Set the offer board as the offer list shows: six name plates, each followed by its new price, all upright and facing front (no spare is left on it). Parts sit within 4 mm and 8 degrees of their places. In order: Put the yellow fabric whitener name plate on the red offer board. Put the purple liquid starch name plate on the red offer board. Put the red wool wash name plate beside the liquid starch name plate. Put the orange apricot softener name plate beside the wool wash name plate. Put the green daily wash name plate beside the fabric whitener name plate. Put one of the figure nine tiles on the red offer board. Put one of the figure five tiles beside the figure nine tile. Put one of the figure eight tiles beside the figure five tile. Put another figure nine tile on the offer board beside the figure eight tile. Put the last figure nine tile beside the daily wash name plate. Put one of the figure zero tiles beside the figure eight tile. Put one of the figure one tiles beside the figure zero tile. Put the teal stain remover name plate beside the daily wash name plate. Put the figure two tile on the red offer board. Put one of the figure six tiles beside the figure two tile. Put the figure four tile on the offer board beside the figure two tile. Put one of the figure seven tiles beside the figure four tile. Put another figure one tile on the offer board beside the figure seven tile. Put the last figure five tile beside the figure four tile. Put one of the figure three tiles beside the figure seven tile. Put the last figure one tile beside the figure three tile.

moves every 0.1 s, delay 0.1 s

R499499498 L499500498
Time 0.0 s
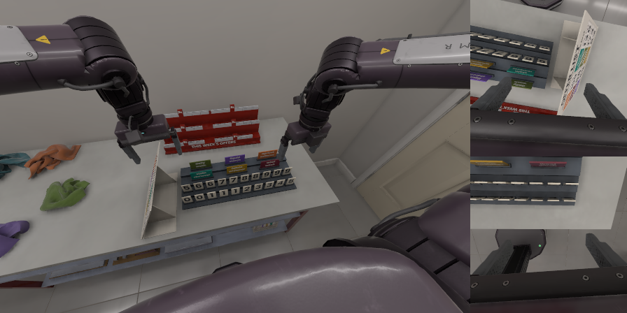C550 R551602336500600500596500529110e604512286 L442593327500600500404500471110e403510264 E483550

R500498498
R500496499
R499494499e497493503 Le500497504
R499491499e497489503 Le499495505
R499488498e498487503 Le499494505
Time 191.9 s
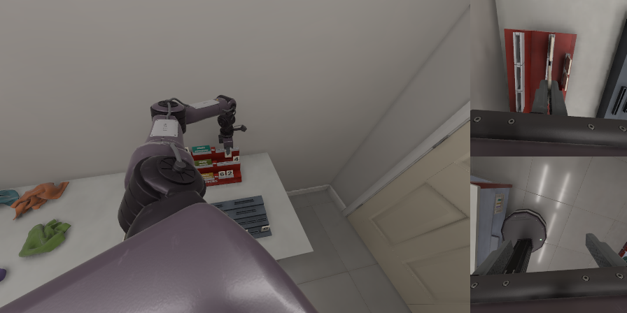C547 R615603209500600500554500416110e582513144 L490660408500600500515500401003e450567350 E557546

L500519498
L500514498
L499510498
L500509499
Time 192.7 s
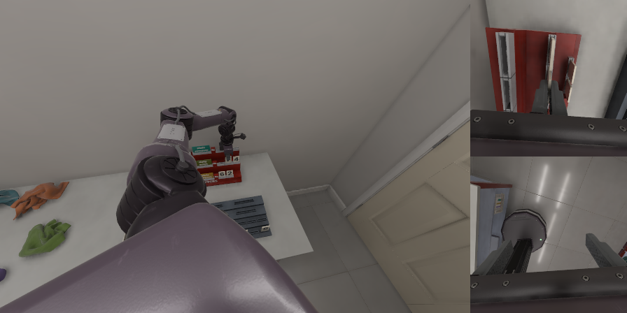C547 R615603209500600500554500416110e582513144 L490673407500600500514500401003e454572350 E557546

L500503498
hold
hold
hold
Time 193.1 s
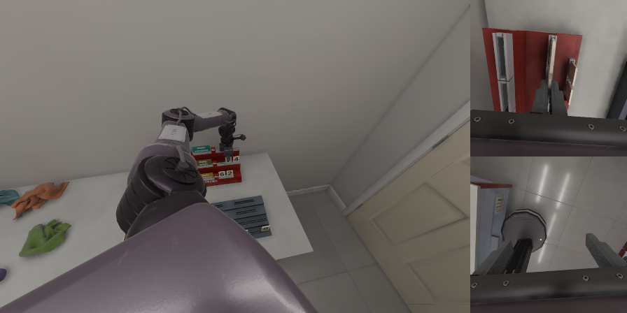C547 R615603209500600500554500416110e582513144 L490675408500600500515500401003e455573350 E557546

L499500498500500500521
hold
hold
hold
hold
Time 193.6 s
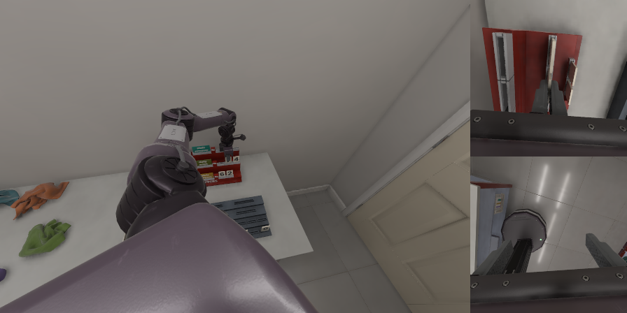C547 R615603209500600500554500416110e582513144 L490675407500600500515500401009e455573350 E557546

hold
L500496499
L500489498
L499481497
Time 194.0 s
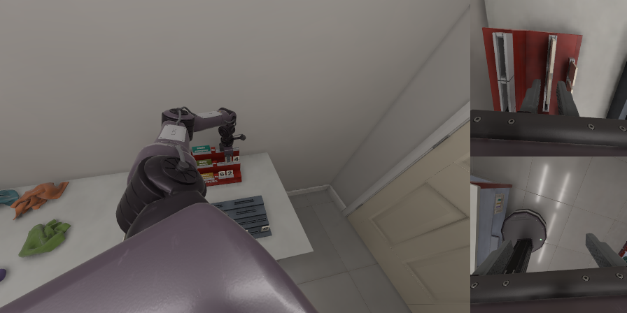C547 R615603209500600500554500416110e582513144 L490675407500600500515500401024e455573349 E557546

L497475491
L494473482
L489484467
L485497455
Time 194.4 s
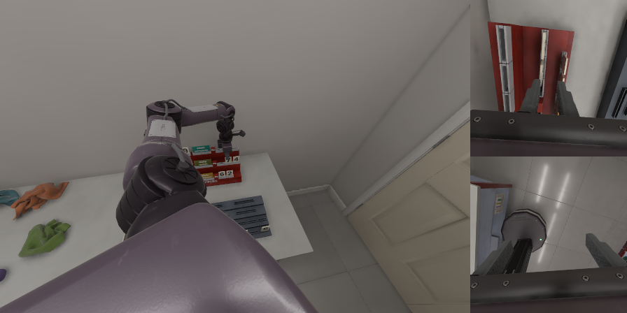C547 R615603209500600500554500416110e582513144 L488664402500600501515501401024e447566348 E557546

L484506449
L484510448
L485511448
L485510449499499500500
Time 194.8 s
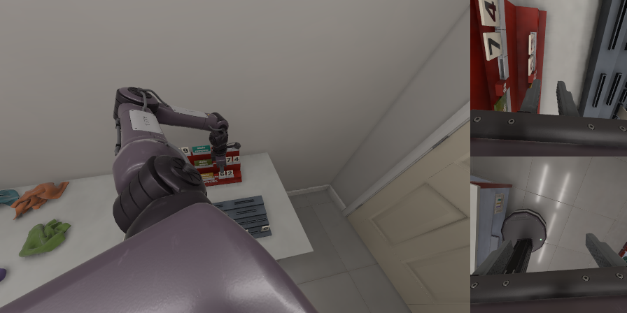C547 R615603209500600500554500416110e582513144 L482667383500600501515501401024e434555344 E557546

L484510450
L484511450
L483511449e492489493
L483510450e492492493
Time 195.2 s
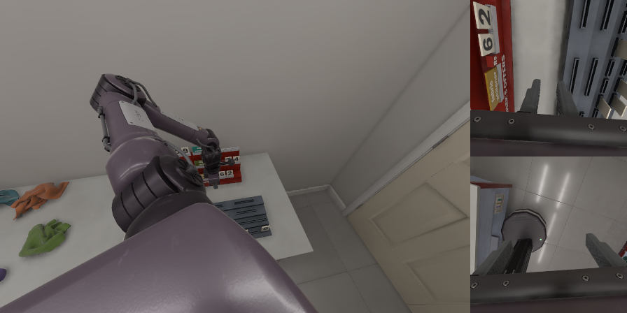C547 R615603209500600500554500416110e582513145 L474672358500600500515500401024e429546340 E557546

L485510450e496494496
L484511450500499500500
L484511450
L484510450
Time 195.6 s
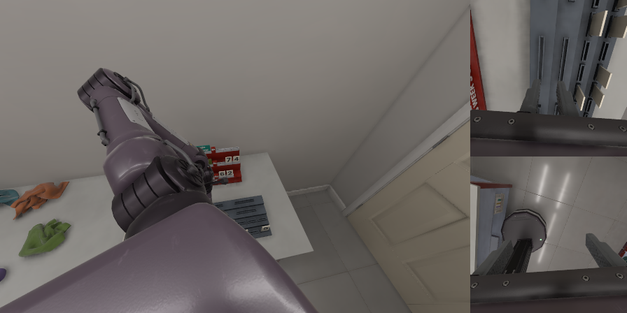C547 R615603209500600500554500416110e582513145 L467677336500600500516500401024e427543338 E557546

L484510450
L484511451
L485510456
L487509463
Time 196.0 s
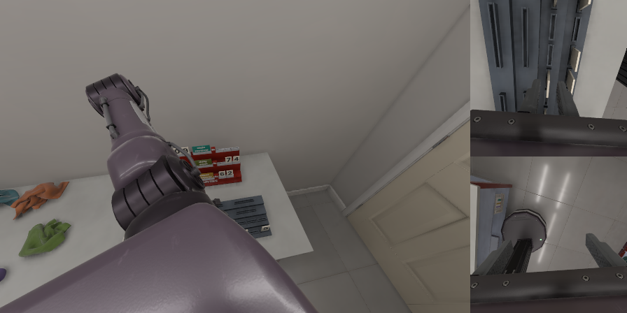C547 R615603209500600500554500416110e582513145 L460682315500600500516500401024e429546340 E557546

L491510472
L493511480
L496510489
L499507496
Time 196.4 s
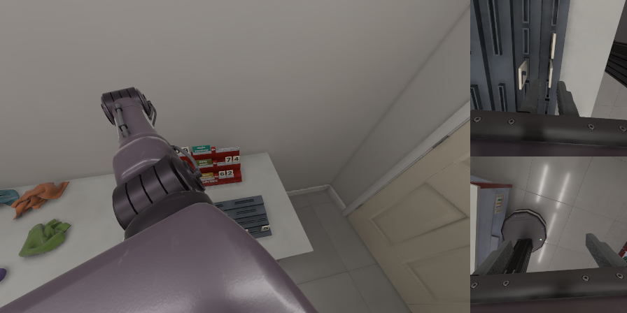C547 R615603209500600500554500416110e582513145 L456687304500600500516500401024e430553342 E557546

L499503498
L499501499500499500500
L499500499
hold
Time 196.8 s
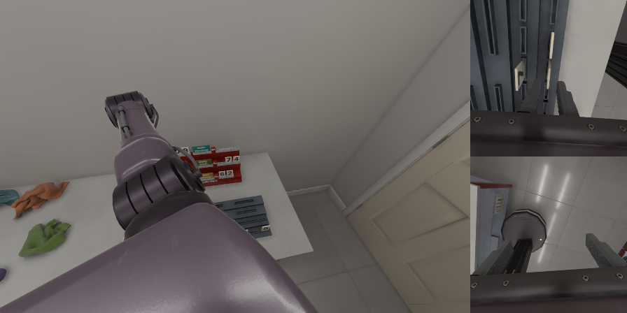C547 R615603209500600500554500416110e582513145 L456688303500600500517500401024e431556342 E557546

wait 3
L499500500
hold
L500500500
hold
hold
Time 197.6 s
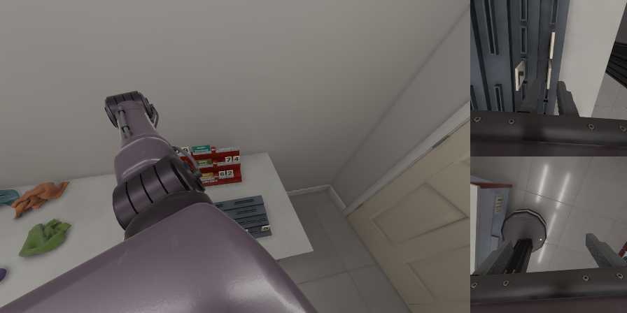C547 R615603209500600500554500416110e582513145 L456688304500600500517500401024e431556342 E557546

L500512499
L500524499
L500523499
L499517499
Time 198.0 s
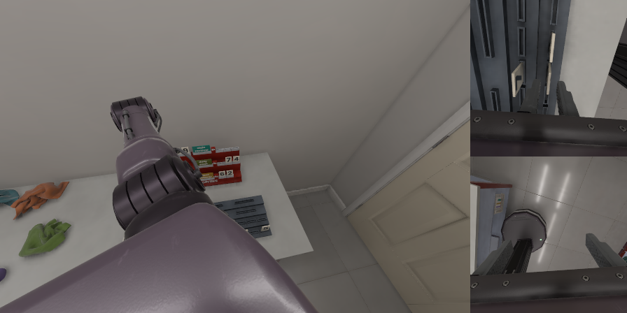C547 R615603209500600500554500416110e582513145 L456694304500600500517500401024e432561343 E557546

L499509499
hold
hold
L500499500500500499476
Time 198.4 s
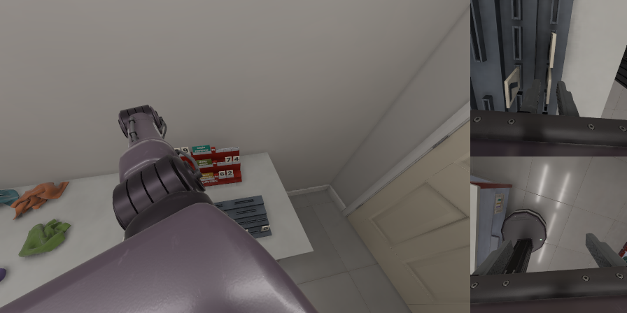C547 R615603209500600500554500416110e582513145 L456699303500600500517500401024e433566342 E557546

hold
hold
L499500499
hold
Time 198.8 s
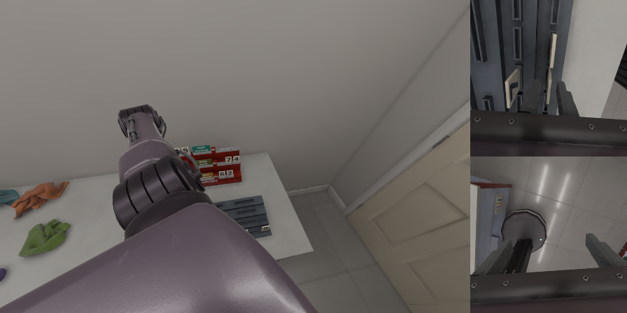C547 R615603209500600500554500416110e582513145 L456698304501600500517500401020e433565343 E557546

hold
L499498499
L499491499
L499483500
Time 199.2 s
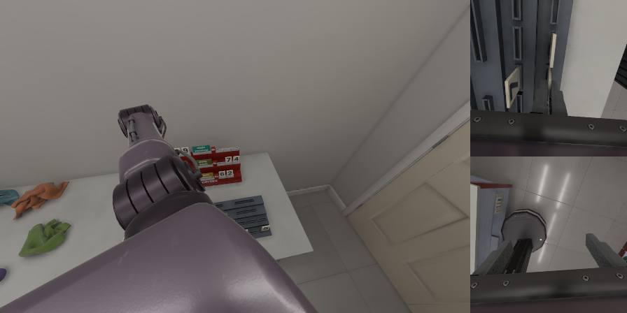C547 R615603209500600500554500416110e582513145 L456698304501600500517500401003e433565343 E557546

L500473500
L501465502
L502459510
L503458519
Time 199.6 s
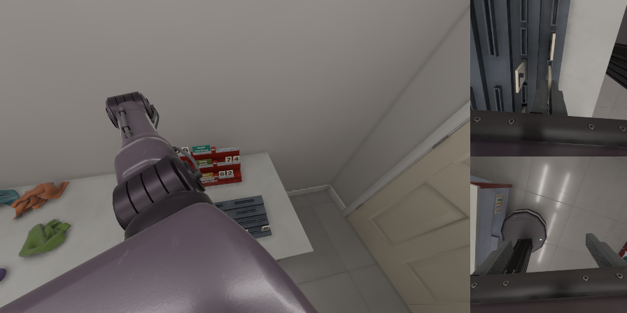C547 R615603209500600500554500416110e582513145 L457687304501600500517500401003e431554342 E557546

L506468531500501500500e490459485
L508479542e490473485
L509485547
L509488549
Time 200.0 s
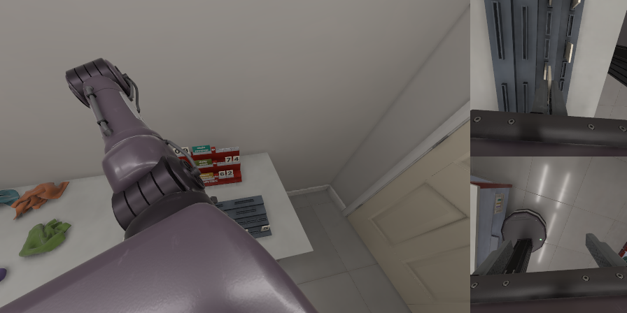C547 R615603209500600500554500416110e582513145 L459674315501600500516500401003e426536336 E557546

L509489549
L509489549
L509489548
L510488548500501500500
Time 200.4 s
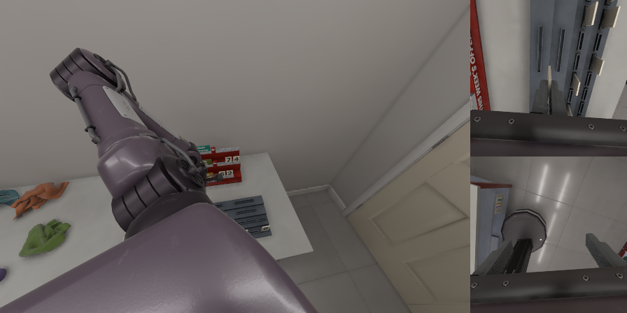C547 R615603209500600500554500416110e582513145 L464668340501600500516500401003e425533334 E557546

L510488548
L510489548
L510489548
L509488548501501501500
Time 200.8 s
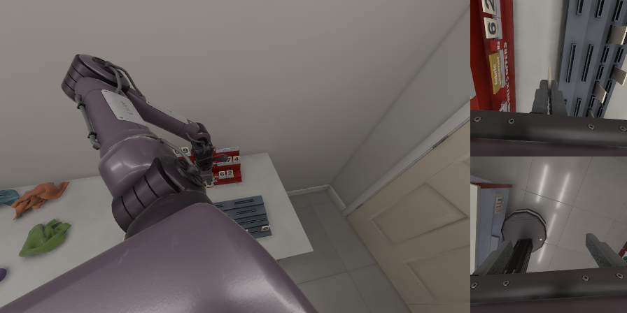C547 R615603209500600500554500416110e582513145 L469663362501600500516499401003e426536336 E557546

L509488548
L510488548
L510488549
L509489547
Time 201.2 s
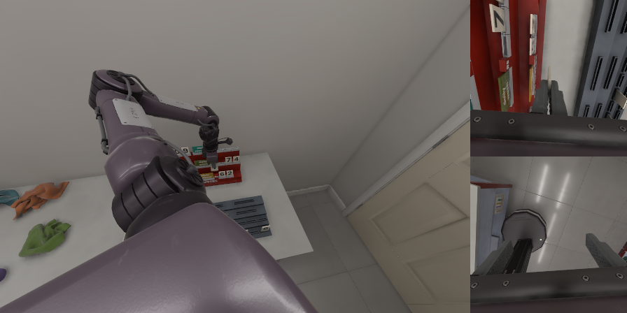C547 R615603209500600500554500416110e582513145 L473658384500600500515500401003e430545340 E557546

L508492542
L507497534
L504506521
L502513510
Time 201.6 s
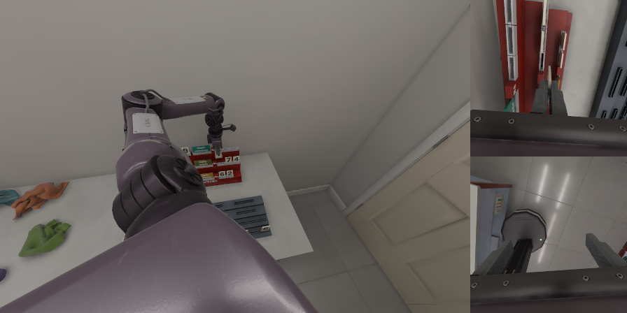C547 R615603209500600500554500416110e582513144 L477655403500600500515500401003e438559345 E557546

L500512503
L499507499
L499503498
hold
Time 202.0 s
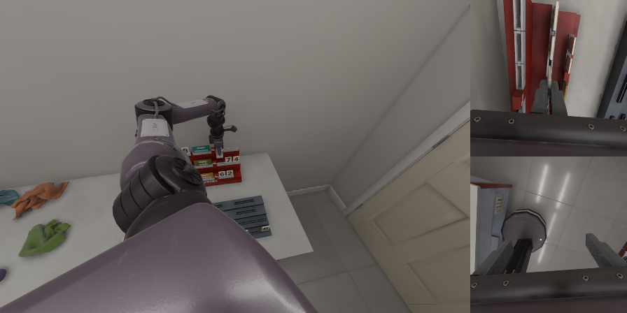C547 R615603209500600500554500416110e582513144 L478660406500600500515500401003e442564347 E557546

hold
hold
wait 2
L500498497
hold
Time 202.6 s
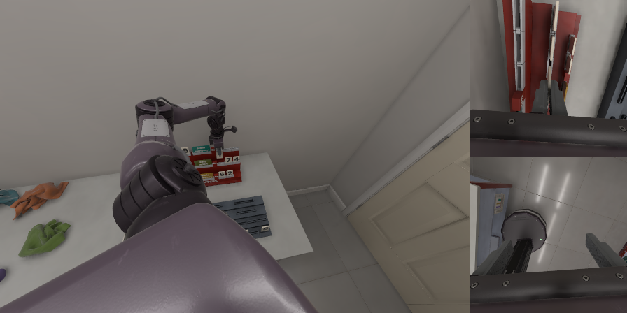C547 R615603209500600500554500416110e582513144 L478660406500600500515500401003e442564347 E557546

L499498498
hold
hold
L501509498
L502519498
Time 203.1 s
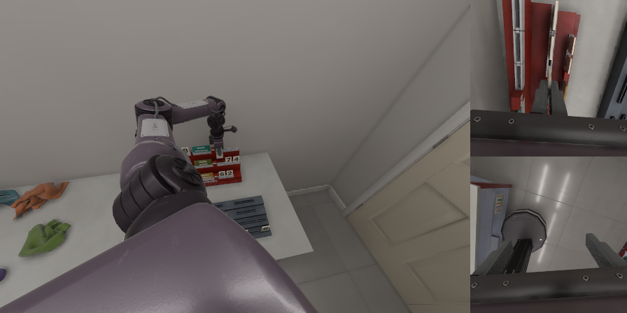C547 R615603209500600500554500416110e582513144 L478660406500600500515500401003e442564347 E557546

L501519498
L500514498
L499511498
L499509498
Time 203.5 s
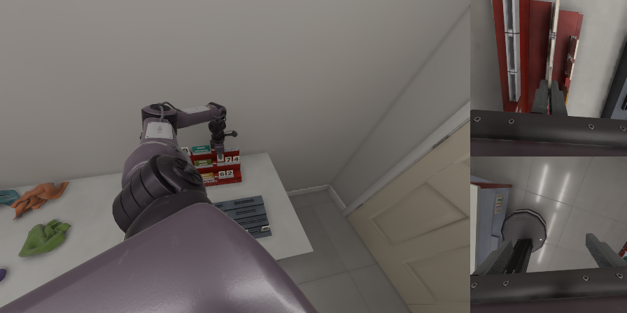C547 R615603209500600500554500416110e582513144 L478668405500600500515500401003e444568347 E557546

L500509498
L500509498
L499508499
L499506499
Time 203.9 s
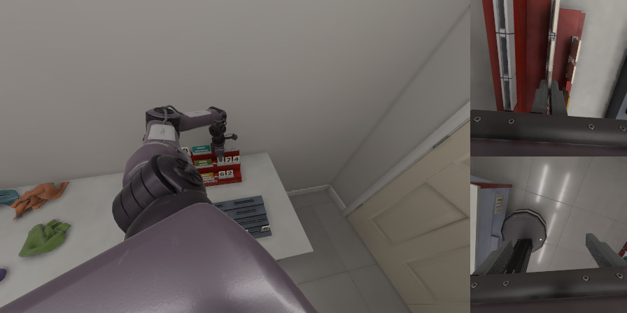C547 R615603209500600500554500416110e582513144 L478673406500600500515500401003e446571347 E557546

L500503498
hold
hold
hold
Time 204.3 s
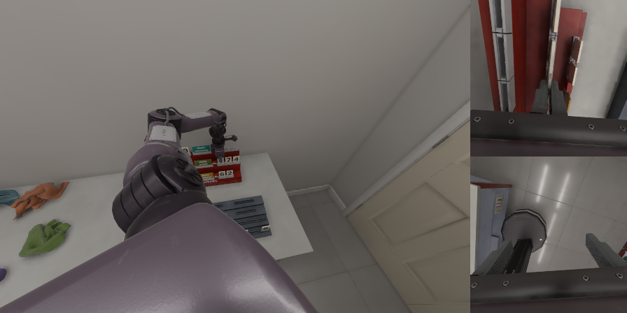C547 R615603209500600500554500416110e582513145 L478674406500600501515501401003e446572347 E557546

L500500498499501500521
hold
L500500498500500500500
hold
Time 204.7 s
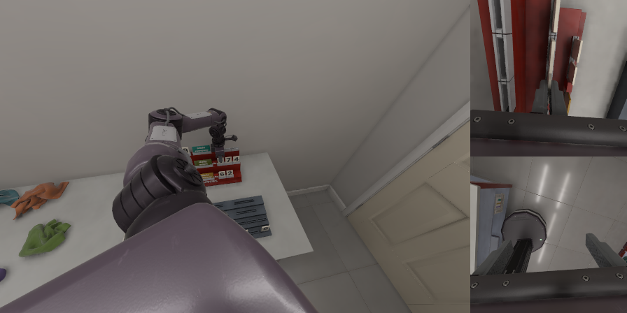C547 R615603209500600500554500416110e582513144 L478674406500600500514500401003e447572347 E557546

hold
hold
L499497498
L499490498
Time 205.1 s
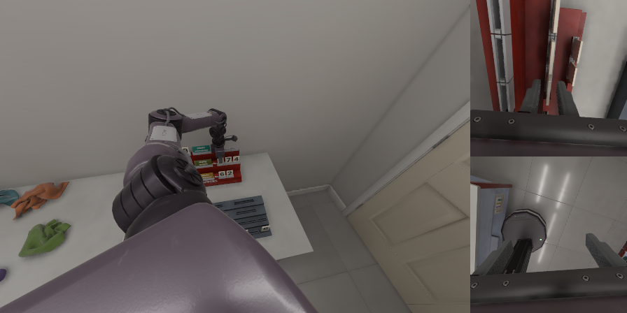C547 R615603209500600500554500416110e582513144 L478675405500600500514500401024e447572347 E557546

L500482497
L503474491
L505472483
L511484469
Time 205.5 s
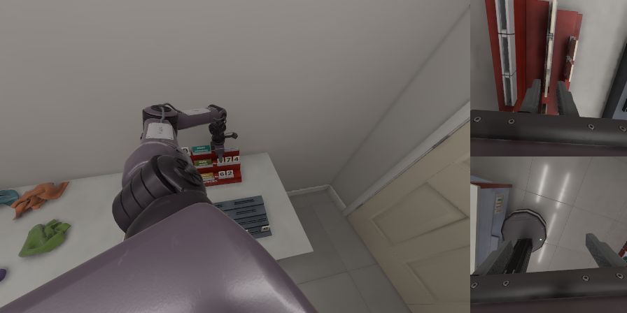C547 R615603209500600500554500416110e582513144 L479670405500600500514500401024e443567347 E557546

L516498455
L518507449
L519510449
L518511450
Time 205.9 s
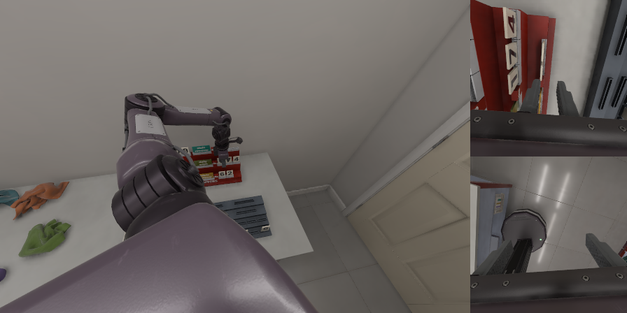C547 R615603209500600500554500416110e582513144 L485665387500600500514500401024e437559345 E557546

L518510451
L518510451
L518511450
L518511450
